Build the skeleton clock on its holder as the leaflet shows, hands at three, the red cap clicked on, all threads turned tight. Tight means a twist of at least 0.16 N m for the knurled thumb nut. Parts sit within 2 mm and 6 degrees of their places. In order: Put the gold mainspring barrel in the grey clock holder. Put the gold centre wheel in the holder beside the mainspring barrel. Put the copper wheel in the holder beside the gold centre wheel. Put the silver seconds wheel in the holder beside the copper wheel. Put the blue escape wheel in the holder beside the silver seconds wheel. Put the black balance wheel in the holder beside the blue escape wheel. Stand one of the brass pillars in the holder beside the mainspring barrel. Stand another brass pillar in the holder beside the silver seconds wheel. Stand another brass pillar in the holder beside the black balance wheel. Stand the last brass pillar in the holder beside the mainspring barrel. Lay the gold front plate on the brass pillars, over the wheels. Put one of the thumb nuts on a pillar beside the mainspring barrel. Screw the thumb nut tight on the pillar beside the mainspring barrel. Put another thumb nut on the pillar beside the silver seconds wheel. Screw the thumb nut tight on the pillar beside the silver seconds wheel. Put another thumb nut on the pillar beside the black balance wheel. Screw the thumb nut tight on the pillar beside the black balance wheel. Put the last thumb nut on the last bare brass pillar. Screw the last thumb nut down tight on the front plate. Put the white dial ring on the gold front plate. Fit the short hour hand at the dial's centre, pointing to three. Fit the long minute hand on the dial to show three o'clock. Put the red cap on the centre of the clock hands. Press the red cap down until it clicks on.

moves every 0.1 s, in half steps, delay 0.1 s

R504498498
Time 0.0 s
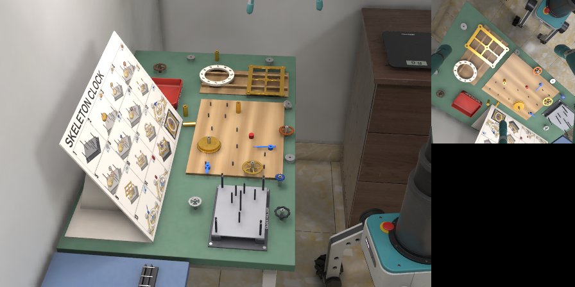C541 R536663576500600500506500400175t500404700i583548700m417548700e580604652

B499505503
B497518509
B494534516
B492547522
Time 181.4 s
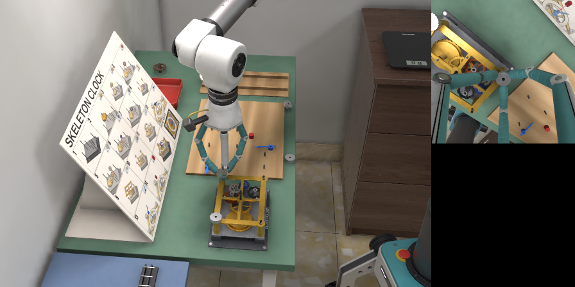C541 R498719481499600501503499600018t500485698i514508698m488508698e540631558

R499500497500650500500
R499500497499648502500t501511497i476489490
R499500497499648502500
R501500498502648501500
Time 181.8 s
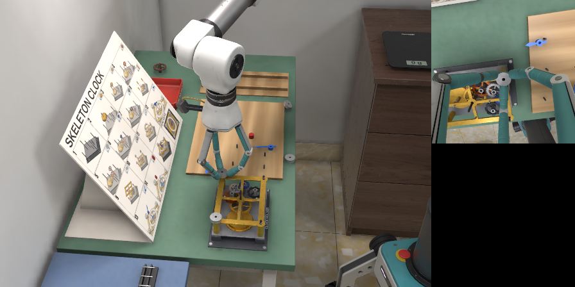C541 R498719481500600501576499564018t500485698i514508698m488508698e540630557

R500500500502650501500e501490491
R500500500502650501500t501511497i475488489m521490491
R500500500500650500500
R500500500500648500500
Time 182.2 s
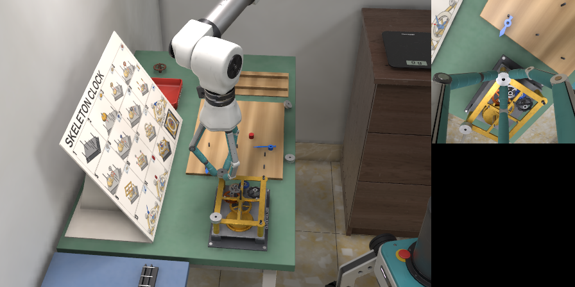C541 R498719481501600502599499486018t500484698i514508698m488508698e540628556

R500500500500648500500
R502500501500648500500
R502500501500648500500
R502500501500648500500e501486498
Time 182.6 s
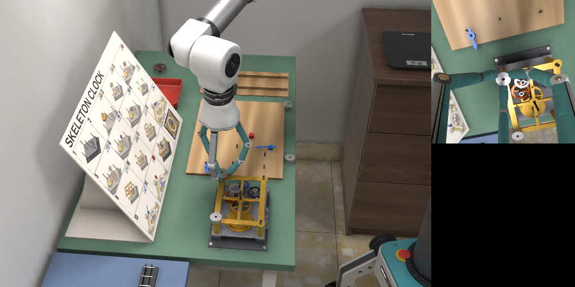C541 R498719481502600500557499418018t500484698i514508698m488508697e540627556

R502500501500648500500
R503500502500642500500t501512497i475490490m520490492
R504500500500604500500
Rt501512496i474489489
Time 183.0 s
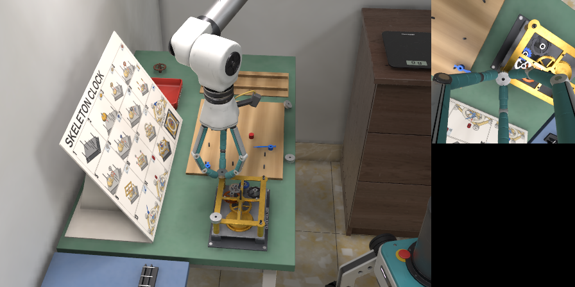C541 R497719481501600498479499402018t500484698i514508698m488508698e541624556

hold
hold
hold
hold
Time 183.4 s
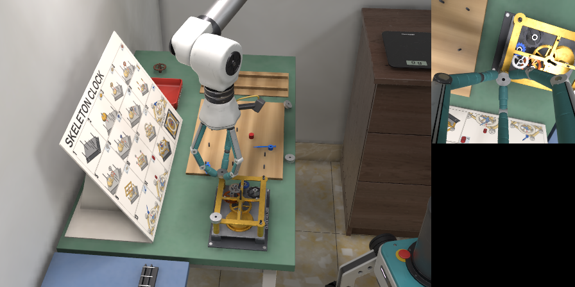C541 R498719481501600498463499407018t500485698i513508698m487508698e541623556

R504500498502494501500t501505498i487494495m511495496
R504500498503482502500t500501500i500500501m500500501
R505500496503444502500t500499500i501500500m499500500
R502500497503402502500t500498500i501501500m499501500
R502502497502370501500t500498500i502501499m499501499
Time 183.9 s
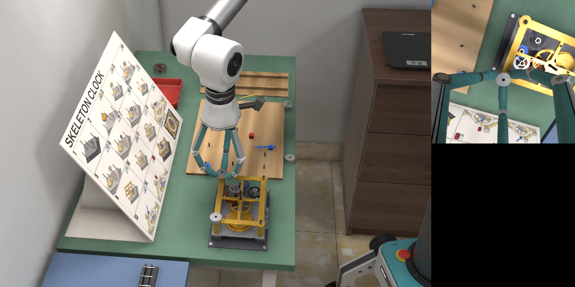C541 R498719481500600500478500402022t500483698i515510699m484508698e541623556

R502500497500358500500t500498500
R503498499500354500500m499501500
R503496499500354500500
R503496499500354500500t500499500i501500500m499501500
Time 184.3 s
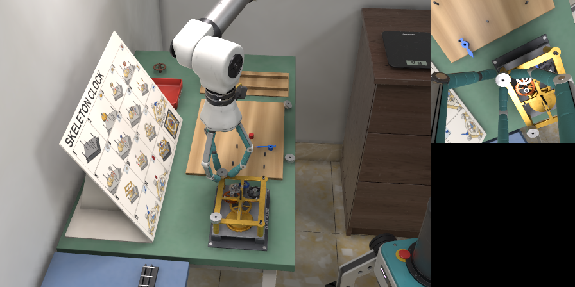C541 R498720481500600500554500416025t500481698i516511698m484509698e541626556

R504498498500354500500t500498501i502500501m498501501e499510502
R501498498500354500500t500498501i503501501m497501501
R501498498500354500500t500498501
R501498498500354500500m498501501
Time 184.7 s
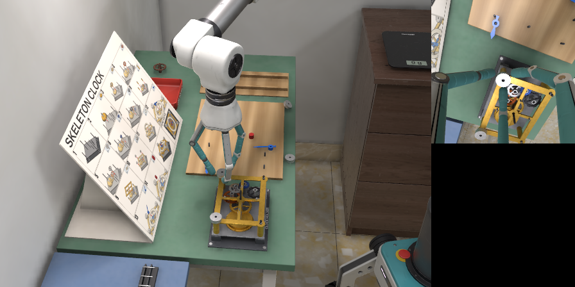C541 R498720481500600500598500482030t500479699i518511699m482510699e540627557

R503498499500354500500i501500501
R503498499500354500500t500499501
R503498499500354500500t500499500
R504496498500354500500
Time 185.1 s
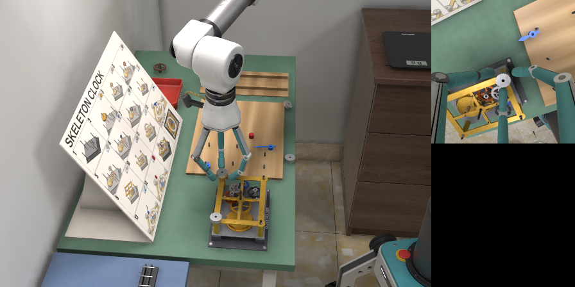C541 R498720481500600500580500560033t500478700i520511700m480511699e540630557

R501498498500354500500
R503498499498352499500
R503498499498352499500e499510502
R503498499500354500500
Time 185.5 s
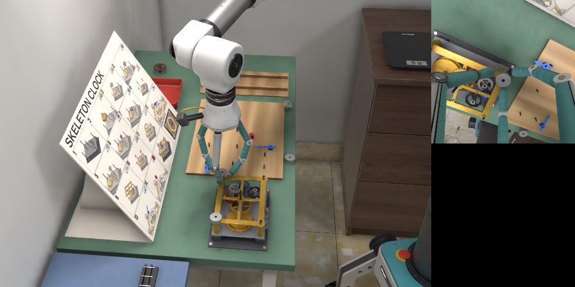C541 R498720481500600500510500599033t500477699i520511700m480511699e540632558

R502496497500354500500
R502498497500354500500
R502498497500354500500
R503498499500354500500
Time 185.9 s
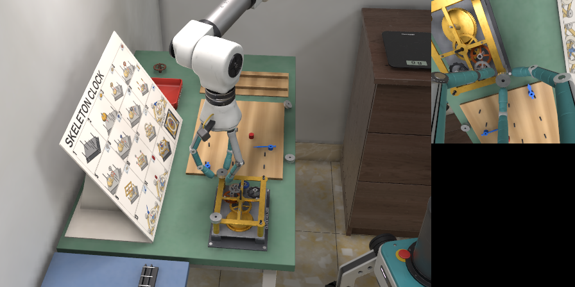C541 R498720481500600500434500575033t500477699i520511700m480511699e540633558

R503498499500354500500
R503498499500354500500
R503498499500354500500
R501498498500354500500e500506500
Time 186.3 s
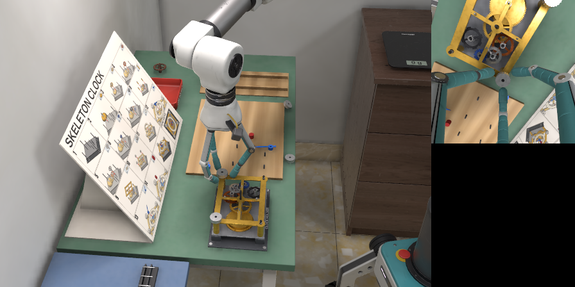C541 R498720481500600500400500503033t500477699i520511700m480511699e540635558

R504496498500360500500
R504498498500398500500
hold
hold
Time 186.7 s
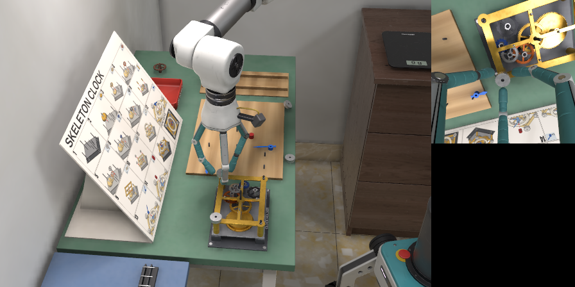C541 R498720481500600500422500437033t500477699i520511700m480511699e540635559

hold
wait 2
R501498498500502500500t500504500i495497500m504498500
R501496498500504500500
R501496498500508500500t500504500i495497500m504498500
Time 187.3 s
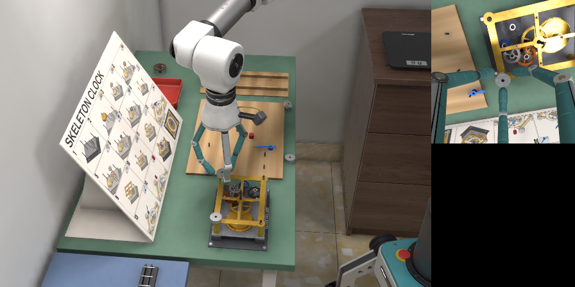C541 R498720481500600500425500434031t500478699i519511700m481511699e540635559

R503496499500510500500t500504500i497498500m504498500
R503496499500516500500t500507498i490494496m509495497
R503496499502526501500t500514495i481489492m518489493
R503498499502560501500t500515495i479488491m519488492
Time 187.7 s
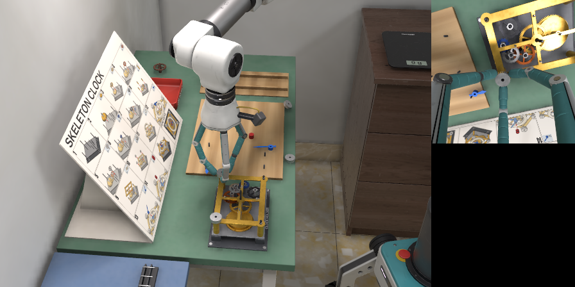C541 R498719481500600500422500438021t500483699i515508700m486509699e540635559

R503496499500598500500t500512496i482490493m516489493
R503496499500626500500m514489494
R503496499500638500500e502494501
R503496499500642500500
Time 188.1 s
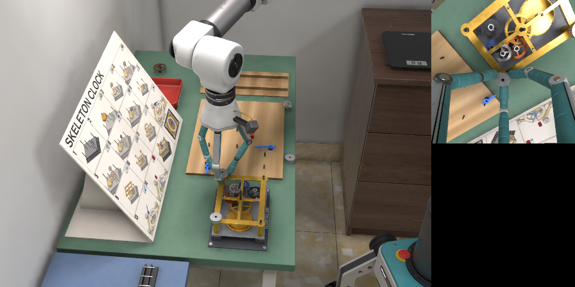C541 R498720481500600500402500478018t500484699i513508699m488509699e540635559

R503496499500644500500
R503496499500646500500
R503496499500646500500
R504496498500644500500m514488493e499492494
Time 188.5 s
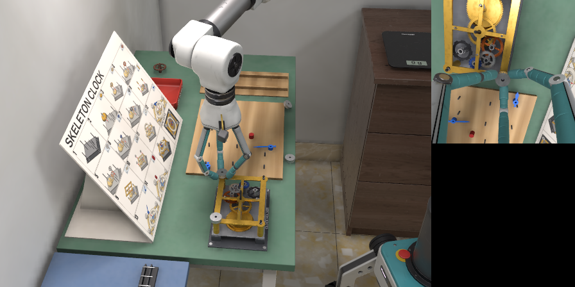C541 R498720481501600500416501555018t500484699i513508699m488509699e540634559

R504496498502644501500
R502496497502644501500
R502496497500644500500t500513496i482490493m515487493
R502496497499644502500t500514495i481489492m516487492
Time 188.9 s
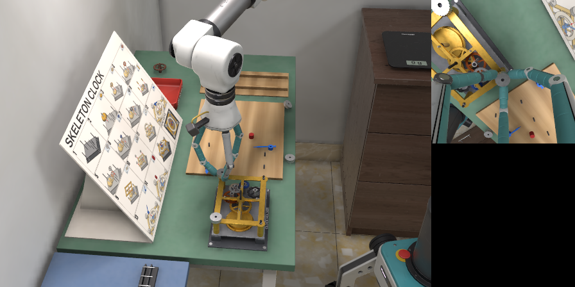C541 R498720481500600500482500598018t500484699i513508699m487508699e540632558

R501498498499644502500t500514495i480488491m518486492
R501498498502644501500e501488494
R501496498500644500500t500515495i479487491m519485491
R501496498500646500500
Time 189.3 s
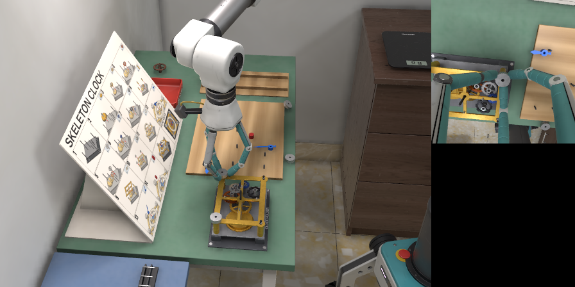C541 R498720481500600499559501581018t500484698i513508699m487508699e540631558

R501496498500646500500
R501496498502646501500
R501498498502644501500
R501498498502644501500
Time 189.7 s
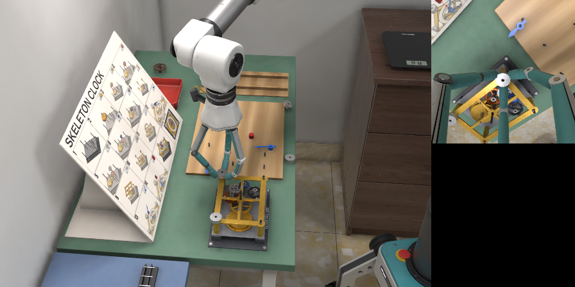C541 R498720481500600500599500513018t500484698i513508699m487508699e540629558

R501498498500644500500e501488494
R501496498500644500500
R500496500500644500500
R500498500502644501500
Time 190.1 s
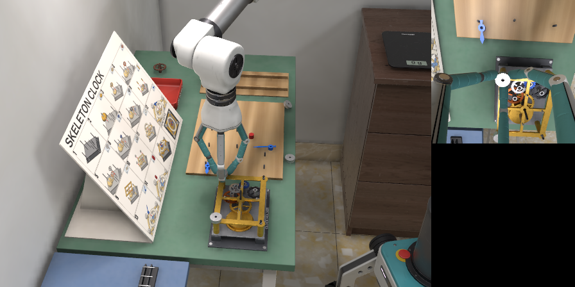C541 R498720481500600500578500437018t500484698i513508699m487508699e541626557

R500498500502644501500
R500498500502644501500
R500496500500638500500
R502496501500600500500
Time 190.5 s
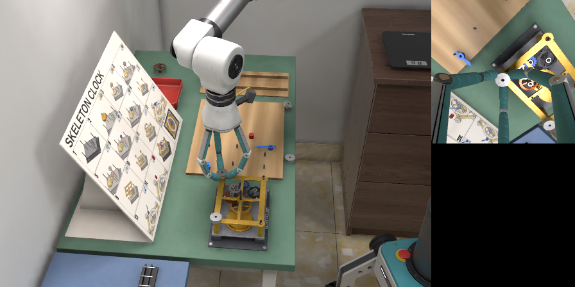C541 R498720481500600500508500400018t500484698i513508699m487508699e541624555

R502498501500556500500i479487491m518484491
hold
hold
hold
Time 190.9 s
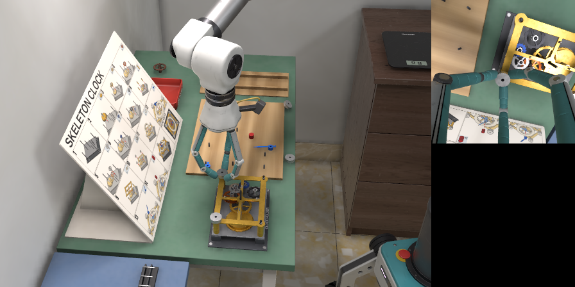C541 R498720481500600500465500406018t500484698i513508699m487508699e541623555

hold
R502496501502494501500t500508497i489493496m509492496
R502494501502482501500t500501500i500500501m500500501
R503494499499444502500t500499500i501500500m499500500
R503496499500402500500t500498500i501500500m499501500
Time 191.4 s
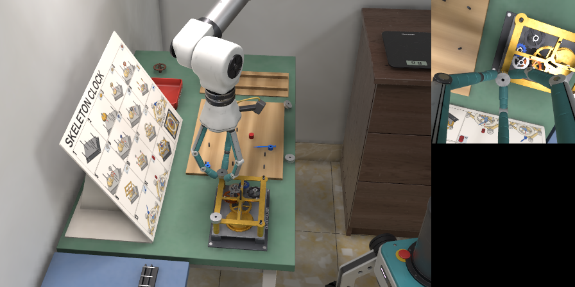C541 R498720481500600500467501406020t500484698i514508700m487508699e541623555

R503498499500372500500t500498500i501500499m498501499
R503498499500358500500t500498500i501500499e498514503
R504498498500356500500t500498500i502501499m497502500
R503498499500354500500m498501500
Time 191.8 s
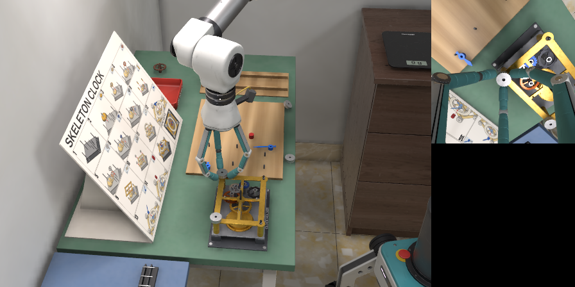C541 R498720481500600500527500404025t500481699i516510699m484510699e541625556

R504498498500354500500m499501500
R503498499500354500500t500499500i502501500m498501500
R503498499500354500500t500498501
R501498498500354500500
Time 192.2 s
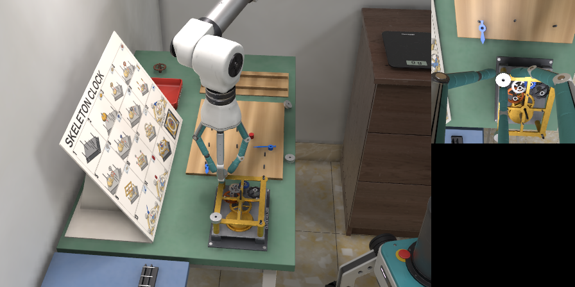C541 R498720481500600500589500454029t500480699i518511699m482511699e540627557

R501498498500352500500m499500501
R501498498500352500500
R503498499500354500500e499512502
R503496499499354502500
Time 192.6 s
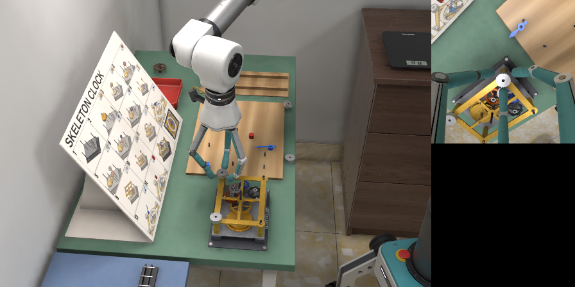C541 R498720481500600500594500534032t500478700i519511699m480512700e540630558

R503498499500354500500
R504498498500354500500t500499500
R502498497500354500500
R502498497500354500500
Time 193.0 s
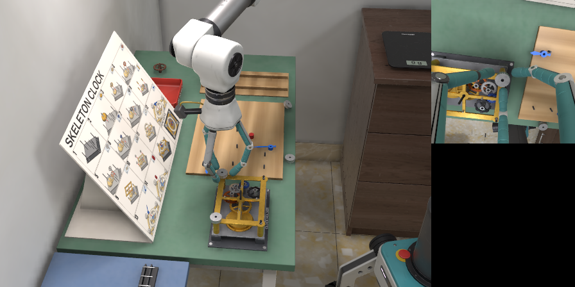C541 R498719481500600500539500592032t500478700i519511699m480512700e540631558

R501498498500354500500e500508500
R503496499500354500500
R503498499500352500500
R504496498500352500500
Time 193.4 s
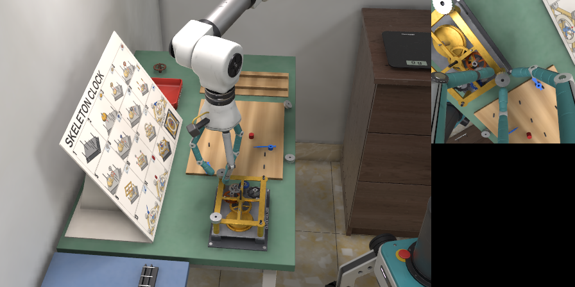C541 R497720481500600500459500591033t500477700i519511699m480511700e540633558

R503498499500354500500
R503498499500354500500
R504498498500354500500
R504498498500354500500
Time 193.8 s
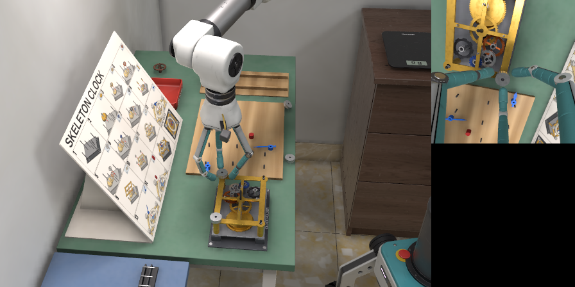C541 R498719481500600500405500532033t500477700i519511699m480511700e540634559

R502498497500354500500e499504497
R501498498500360500500
R501498498500398500500
hold
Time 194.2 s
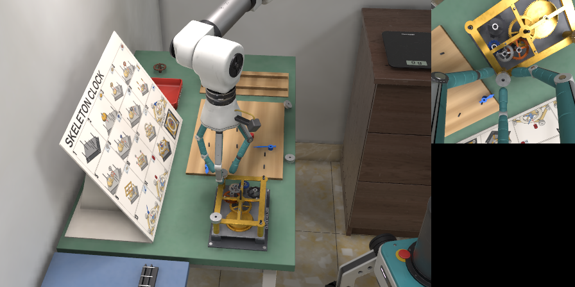C541 R498720481500600500412500453033t500477700i519511699m480511700e540635559

hold
hold
hold
hold
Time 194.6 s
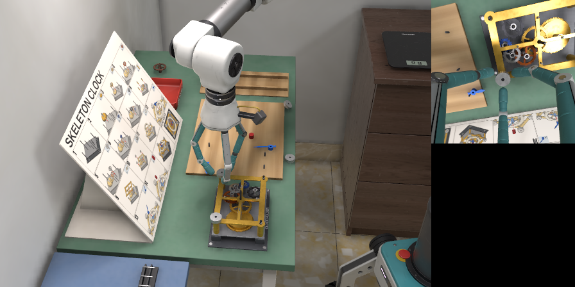C541 R498720481500600500426500433033t500477700i519511699m480511700e540635559

R503498499502502501500t500505500i497498501m505497500
R503496499502504501500
R503496499502508501500t500505500i496498500m505497500
R504496498500510500500m502499499
R504498498500516500500t500508498i490494497m510494497
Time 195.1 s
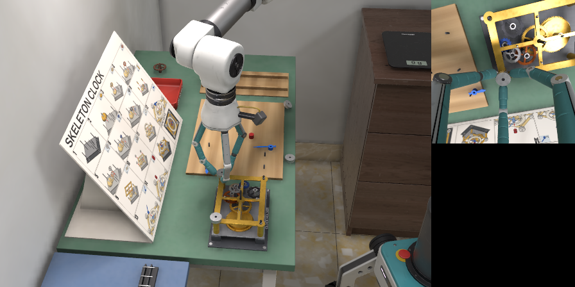C541 R498719481500600501424500435023t500482700i516509700m486509700e540635559

R504498498500526500500t500514495i482490493m517490493
R503498499500560500500
R503498499500598500500t500511496i485493494m514491494
R501496498500628500500t500509497i486494495
